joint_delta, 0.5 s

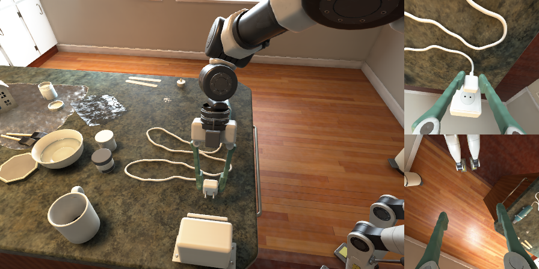R joints 169 4 -88 102 -81 53 -167, 355 7 410, 0 0 -100, 0 100 0, 124. L joints -29 132 19 92 -71 17 -105, 439 639 59, -30 28 -91, -70 -71 1, 34. Torso joints 473. Camera 185 864 556, 57 -44 -70, -61 -79 0

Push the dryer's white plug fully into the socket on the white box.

R503501500499498502497500 L559458429536521471470466 T498
